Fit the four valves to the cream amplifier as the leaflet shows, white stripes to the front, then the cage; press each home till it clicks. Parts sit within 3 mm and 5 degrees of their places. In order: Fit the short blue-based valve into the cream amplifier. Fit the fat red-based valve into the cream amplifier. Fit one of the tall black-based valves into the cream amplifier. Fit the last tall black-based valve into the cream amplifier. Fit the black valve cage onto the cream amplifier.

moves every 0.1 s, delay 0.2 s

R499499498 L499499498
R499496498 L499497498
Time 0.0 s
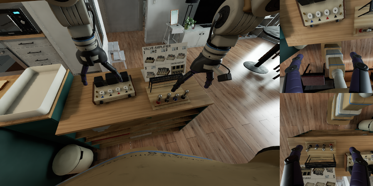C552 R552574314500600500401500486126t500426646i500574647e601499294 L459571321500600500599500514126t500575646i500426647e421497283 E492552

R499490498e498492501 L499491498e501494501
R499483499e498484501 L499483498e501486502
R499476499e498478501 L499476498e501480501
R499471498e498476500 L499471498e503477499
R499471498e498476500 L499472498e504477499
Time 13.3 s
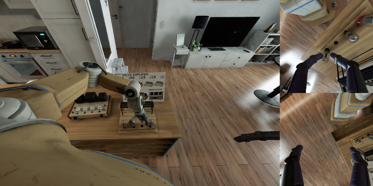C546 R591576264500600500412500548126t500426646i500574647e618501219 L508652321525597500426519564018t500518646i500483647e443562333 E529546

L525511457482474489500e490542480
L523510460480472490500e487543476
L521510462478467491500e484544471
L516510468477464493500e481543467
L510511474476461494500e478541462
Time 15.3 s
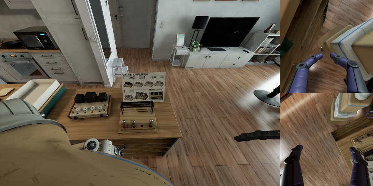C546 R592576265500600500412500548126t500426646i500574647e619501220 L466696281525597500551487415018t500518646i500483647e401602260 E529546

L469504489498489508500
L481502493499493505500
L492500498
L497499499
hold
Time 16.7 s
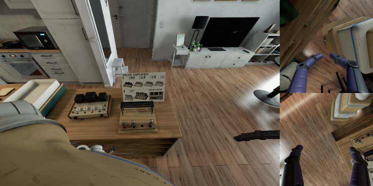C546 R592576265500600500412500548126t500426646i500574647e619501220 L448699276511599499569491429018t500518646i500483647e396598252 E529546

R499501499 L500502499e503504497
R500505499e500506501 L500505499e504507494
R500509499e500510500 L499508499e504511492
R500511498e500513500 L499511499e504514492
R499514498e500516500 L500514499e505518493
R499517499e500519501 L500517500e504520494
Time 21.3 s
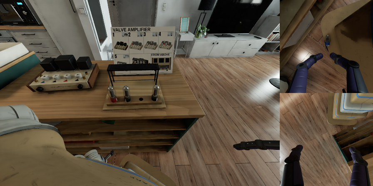C546 R589578259500600500412500548126t500426646i500574647e619501217 L445700270511599498569491428018t500518646i500483647e407597231 E529546

R499510499e500514501 L499511500e504514495
R499506500e500509501 L499508500e505509496
R499504500 L500505500e506506497
Le504502498
R500500499
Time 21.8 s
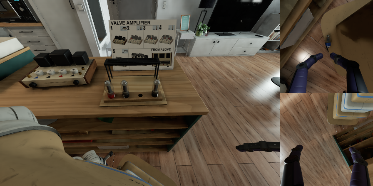C546 R588576258500600500412500548126t500426646i500574647e618501215 L444699269511599498569491429018t500518646i500483647e408597227 E529546

hold
hold
R499499499
R499501499 L500501500
R499507499e501508501 L499506499e511507493
R500516500e501517502 L499515498e519516489
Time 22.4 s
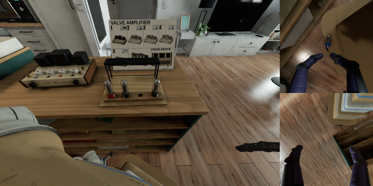C546 R588576258500600500412500548126t500426646i500574647e619502215 L444699269511599499569491429018t500518646i500483647e409597227 E529546

R500523500e502524503 L499523498e522522489
R499525499e503525503 L500525500e520523493
R499524499500500500500e503524503 L500525500e519522495
R499520499e502522502 L500521500e518521495
R499513499e500518500 L500514501e518518492
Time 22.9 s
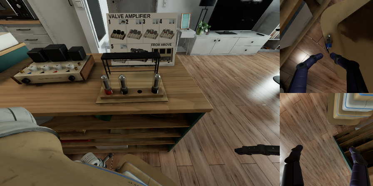C546 R587578256500600500412500548126t500426646i500574647e619501214 L443700266511599498569491429018t500518646i500483647e416596221 E529546

R499504499 Le514509493
L500500500
hold
hold
hold
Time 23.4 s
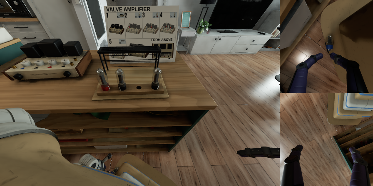C546 R586576255500600500412500548126t500426646i500574647e618501213 L442699266511599499569491429018t500518646i500483647e423596217 E529546

L502504501499500500500t500510500i500490500
L504509503498500499500t500519500i500480500
L506513505496500498500
L506514506496500498500
L507514506496500499500t500503500
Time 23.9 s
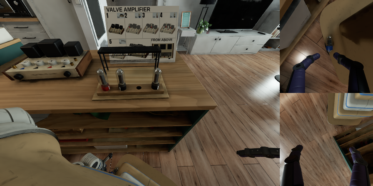C546 R586576255500600500412500548126t500426646i500574647e618501213 L444701266512599497569489429044t500531646i500471647e423598219 E529546

L507515506496500499500
L507515506496500499500
L506514505496501498500
L506513504496501498500
L505511504497500499500
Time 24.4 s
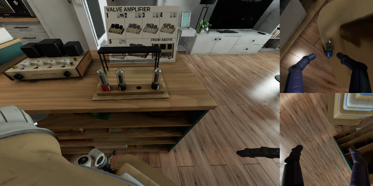C546 R586576255500600500412500548126t500426646i500574647e618501213 L448710269514598488569482430057t500537646i500463647e427605230 E529546

L504509504497500499500
L503506503
hold
hold
hold
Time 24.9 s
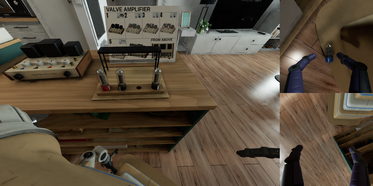C546 R586576255500600500412500548126t500426646i500574647e618501213 L450714271516597484568478430057t500537646i500463647e428608236 E529546

L502507500496496502500
L504514500493493504500
L506518500494493504500
L504518497497496502500
L503516496499498501500
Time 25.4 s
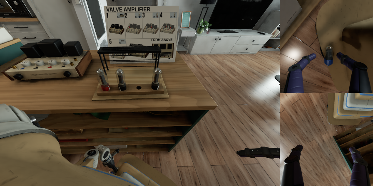C546 R586576255500600500412500548126t500426646i500574647e618501213 L451718271514597479573476436057t500537646i500463647e430609240 E529546

L501511497
L501505499
L500501499
hold
hold
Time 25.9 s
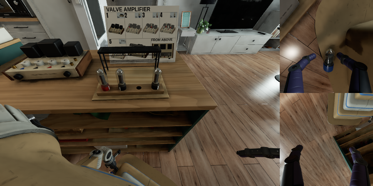C546 R586576255500600500412500548126t500426646i500574647e618501213 L452725269513597478575476438057t500537646i500463647e433611247 E529546

L500499500
hold
Lt500495500i500505500
hold
Lt500495500i500505500
Lt500496500i500505500
Lt500496500i500505500
Lt500496500i500505500
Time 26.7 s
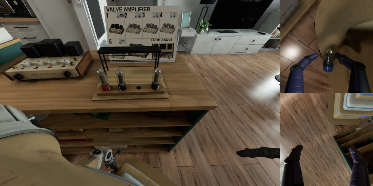C546 R586576255500600500412500548126t500426646i500574647e618501213 L452725269513597478575476438046t500531646i500469647e433611248 E529546

Lt500501500i500505500
Li500505500
Li500505500
Li500505500
Li500505500
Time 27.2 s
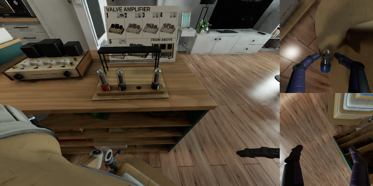C546 R586576255500600500412500548126t500426646i500574647e618501213 L452725269513597478575476438038t500530646i500476647e433611248 E529546

Li500505500
Li500505500
Li500505500
Li500505500
Li500505500
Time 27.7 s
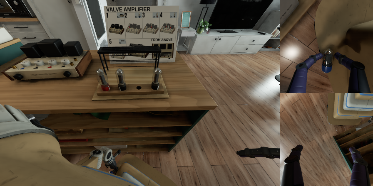C546 R586576255500600500412500548126t500426646i500574647e618501213 L452725269513597478575476438032t500531646i500483647e433611248 E529546

Li500505500
Li500506500
Lt500498500i500503499
hold
Lt500495499i500503498
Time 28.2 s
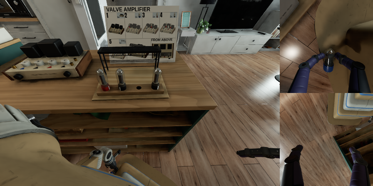C546 R586576255500600500412500548126t500426646i500574647e618501213 L452725269513597478575476438027t500531646i500488647e433611248 E529546

hold
hold
L499495501t500497500
L498491501
L497489500
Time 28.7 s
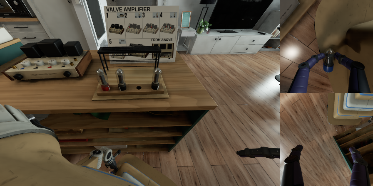C546 R586576255500600500412500548126t500426646i500574647e618501213 L452725269513597478575476438026t500530646i500488647e433611248 E529546

L497490500
L497490500
L497491499
L497491499
L496491500500500501500
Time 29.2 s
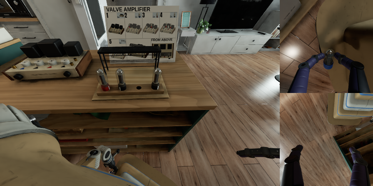C546 R586576255500600500412500548126t500426646i500574647e618501213 L450719269513597478575476438026t500530646i500488647e432610242 E529546

L496490499
L496490498501501502500
L496492497501501503500i500503500
L496492497501501503500t500499500i500502500
L496494498501501502500t500496500i500503501
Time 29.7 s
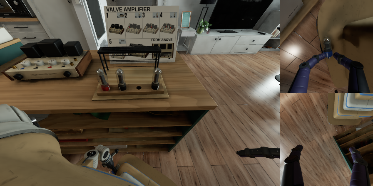C546 R586576255500600500412500548126t500426646i500574647e618501213 L449715269510597479575478438020t500527646i500491646e431609238 E529546

L498496499t500496500i500503501
L499499500500500501500t500496500i500503500
Lt500496500i500502500
Lt500496500
Lt500496500i500501500
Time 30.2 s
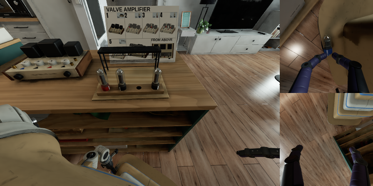C546 R586576255500600500412500548126t500426646i500574647e618501213 L447714269507598479575481437011t500523646i500495646e429608236 E529546

Lt500496500
Lt500496500
Lt500496500
Lt500496500
Lt500508500i500482500
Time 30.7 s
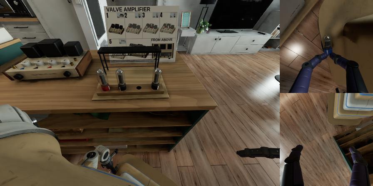C546 R586576255500600500412500548126t500426646i500574647e618501213 L447714269507598479575481437004t500516646i500496646e429608236 E529546

L501500500501499499500t500516500i500475500
L502501501502498498500i500478500
L503502501502497498500
L503502502502497498500
L504502502503497498500
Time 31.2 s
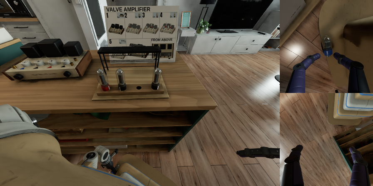C546 R586576255500600500412500548126t500426646i500574647e618501213 L448714269509598481576481438039t500529646i500474647e430608236 E529546

L503502502503497498500
L503502501503497498500
L503502502503497498500
L502501501502498498500
L502501501502498498500
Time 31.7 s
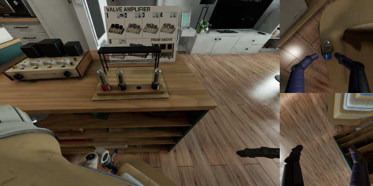C546 R586576255500600500412500548126t500426646i500574647e618501213 L450716270513598486579481441043t500530646i500471647e431607235 E529546

L501501501
hold
hold
L500499500
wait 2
L501508499
L503517498501499500500
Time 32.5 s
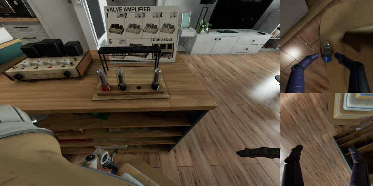C546 R586576255500600500412500548126t500426646i500574647e618501213 L451716271515598488580481443043t500530646i500471647e431607235 E529546

L503520498
L502515498
L501509499
hold
L500500499
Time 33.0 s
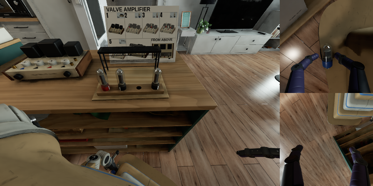C546 R586576255500600500412500548126t500426646i500574647e618501213 L452724270515598489580481443043t500530646i500471647e433609241 E529546

hold
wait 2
L500500500t500495500i500505500
hold
Lt500495500i500505500
Lt500496500i500505500
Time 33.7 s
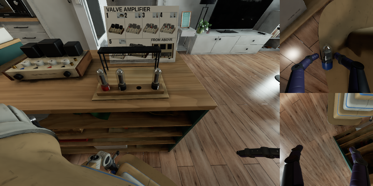C546 R586576255500600500412500548126t500426646i500574647e618501213 L452725270515598489580481443036t500526646i500474647e433610242 E529546

Lt500496500i500505500
Lt500496500i500505500
Lt500501500i500505500
Lt500497499i500504499
Lt500494498i500508497
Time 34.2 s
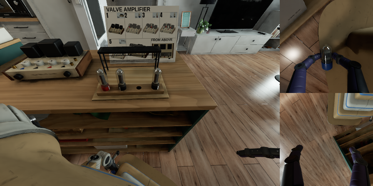C546 R586576255500600500412500548126t500426646i500574647e618501213 L452725270515598489580481443028t500523646i500479647e433610242 E529546

Li500507497
Lt500493498i500508497
hold
hold
L500500500
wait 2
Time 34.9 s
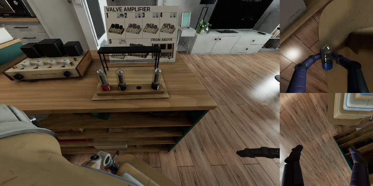C546 R586576255500600500412500548126t500426646i500574647e618501213 L452725270515598489580481443026t500522646i500480646e433610242 E529546

hold
L500496500
L499493500
L499490499
L499487499
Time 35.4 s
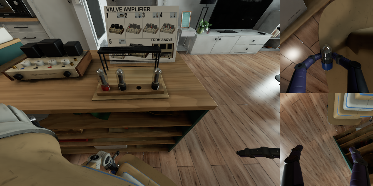C546 R586576255500600500412500548126t500426646i500574647e618501213 L452724270515598489580481443026t500522646i500480646e433610242 E529546

L500485500500500499500
L499484500
L499484500
L499484500
L499485500
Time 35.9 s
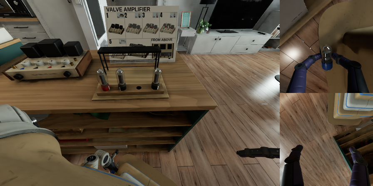C546 R586576255500600500412500548126t500426646i500574647e618501213 L452717270516598489580481443026t500522646i500480646e432607234 E529546

L499486501
L500488500
L500491500
L500495500
hold
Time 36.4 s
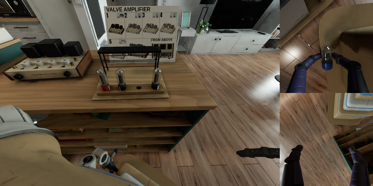C546 R586576255500600500412500548126t500426646i500574647e618501213 L452711270516598489580481443026t500522646i500480646e432605230 E529546

hold
L498495498500501501500
L496490496501503501500
L493485495502504502500
L491481494502505502500
L490477492502507503500
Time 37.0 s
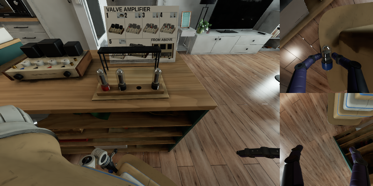C546 R586576255500600500412500548126t500426646i500574647e618501213 L451708269515598489579482442026t500522646i500480646e431604228 E529546

L490476491503507503500
L490477492503507503500
L490479493502506502500e484488487
L492484494501505502500e486491492
L494488496501504502500
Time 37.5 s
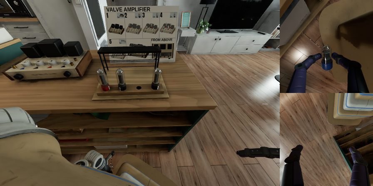C546 R586576255500600500412500548126t500426646i500574647e618501213 L446697266509599493573489433026t500522646i500480646e426598219 E529546

L497493497
hold
hold
hold
R499498499 L500498500
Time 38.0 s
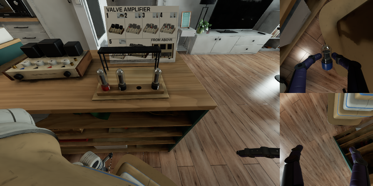C546 R586576255500600500412500548126t500426646i500574647e618501213 L443692264506600494569491428026t500522646i500480646e421595216 E529546

R499495499 L500496500
R499492499e499494500 L500493500e501494500
R499488500e499489500 L500489500e500490501
R499485500e499485500 L500486500e500487501
R499482500e498483499 L500483500e500485500
R499479499e498480499 L500480500e500482499
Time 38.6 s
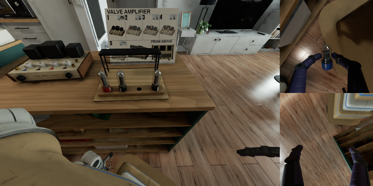C546 R586576256500600500412500548126t500426646i500574647e618502213 L444692265506600494569491429026t500522646i500480646e422596216 E529546

R499476499e498478498 L500476500e499480499
R499473499e497476498 L499473500e499478498
R500472499e497476498 L499473500e500478497
R500473500e498476498 L500474500e500478498
R499477500e498478499 L500477500e500479499
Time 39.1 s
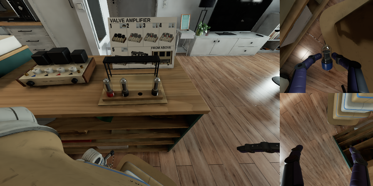C546 R588575258500600500412500548126t500426646i500574647e618502215 L445691267506600494569491429026t500522646i500480646e423597218 E529546

R499477500e498478499 L499476500e499479499
R499478499e499479499 L499478500e499480499
R499478499e499479499 L500479500e499480500
R499476500e498478499 L500478500e500479500
R499476500e498478499 L499476499e500479499
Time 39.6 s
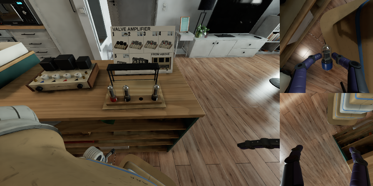C546 R589574259500600499412500548126t500426646i500574647e618502216 L446691269506600494569491429026t500522646i500480646e424597219 E529546

R499478499e499479499 L499478499e500479499
R499477499e499478499 L500477500e499479499
R499477499e499478499 L500477500e499479500
R499478499e499479500 L499478500e499479500
R499476500e499477500 L499477500e500478499
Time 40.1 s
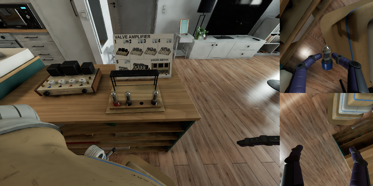C546 R590574261500600500412500548126t500426646i500574647e618501217 L447691271506600494569491429026t500522646i500480646e424598220 E529546

R499477500e499478500 L500478500e500479500
R499477499e499478500 L500478499e499479500
R499476499e499478499 L499477499e499478499
R499476499e499478499 L499477499e500478499
R499478499e499478500 L499477500e500479500
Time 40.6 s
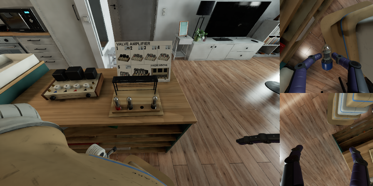C546 R590575262500600500412500548126t500426646i500574647e618502218 L448691272506600494569491428026t500522646i500480646e425599221 E529546

R499477500e499478500 L500476500e500478499
R499477500e499478500 L499477500e500479500
R499477499e499478500 L500478499e500479500
R499476499e499478499 L499478499e499479500
R499476499e499478500 L499477499e499479500
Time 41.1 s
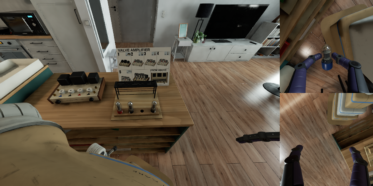C546 R591575263500600499412500548126t500426646i500574647e618502219 L448691273506600494569491429026t500522646i500480646e425599222 E529546

R499478500e500479500 L499479499e500479500
R499478500e500479500 L499478500e500478500
R499477499e500478500 L500477500e500478500
R499475499e499477500 L499475500e500477499
R499476499e499478500 L499476499i500507498e500478499
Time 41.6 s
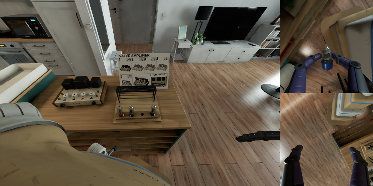C546 R591575264500600500412500548126t500426646i500574647e618502219 L449692274506600494569491429026t500522646i500480646e425599223 E529546

R499477500e499478500 L499477499e500479500
R499479499e500479500 L500479499e499479501
R498478499e500479500 L500478499e500479500
R499477499e500479500 L499477500e500479500
R499477499e500479500 L499478500e500479500
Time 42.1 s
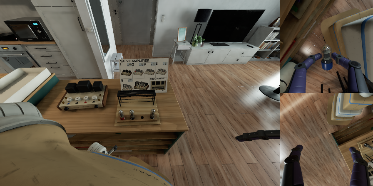C546 R592575264500600500412500548126t500426646i500574647e618502219 L449692274506600494569491429026t500522646i500480646e425599223 E529546

R499477499e500478500 L499478499e500479500
R499477500e500478500 L499478499e500479500
R499479500e500479501 L499479499e500479501
R499482499e501481501 L499482500e500480503
R499485499e501484501 L500485500e500483503
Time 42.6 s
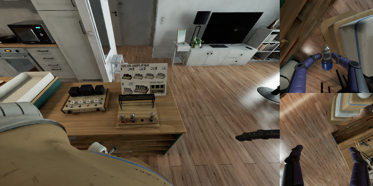C546 R592575265500600500412500548126t500426646i500574647e618502220 L449691274506600494569491429026t500522646i500480646e425599223 E529546

R499488499e501488501 L500489500e500488502
R499492499e500492500 L499492499e500492501
R499495499e500497500 L499495500e500497500
hold
hold
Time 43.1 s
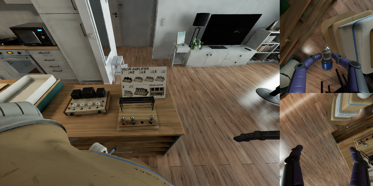C546 R592577265500600500412500548126t500426646i500574647e619502220 L449694274506600494569491429026t500522646i500480646e425599224 E529546

hold
hold
R498495499e500495500 L499495499e500496500
R498487499e500488500 L499487499e500488500
R499478499e500480500 L499479499e500481500
R499473499e499476500 L500474499e500477499
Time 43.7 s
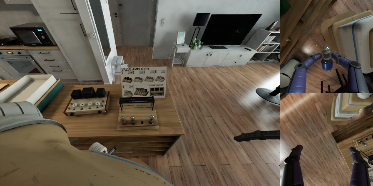C546 R592577265500600500412500548126t500426646i500574647e619502220 L449693274506600494569491428026t500522646i500480646e425599224 E529546

R499472499e499476500 L500473499e500477498
R499474500e499477500 L499475500e501478499
R499480500e500480501 L499481500e500480502
Re501487502 L499489500e500486503
Le499494502
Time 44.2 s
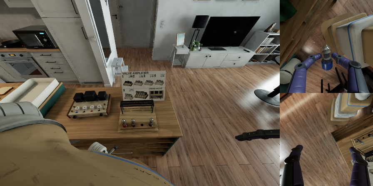C546 R592575265500600500412500548126t500426646i500574647e618502220 L449692274506600494569491429026t500522646i500480646e425599223 E529546

hold
hold
R498497499
hold
R499498499 Le488501505
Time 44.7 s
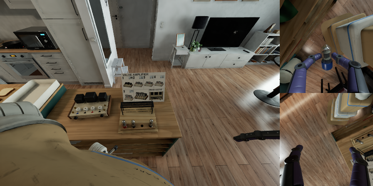C546 R592577265500600500412500548126t500426646i500574647e619501220 L449693274506600494569491428026t500522646i500480646e425599224 E529546

L500499500e473502513
Le465502520
Le465501524
Le467500527
Le468500531
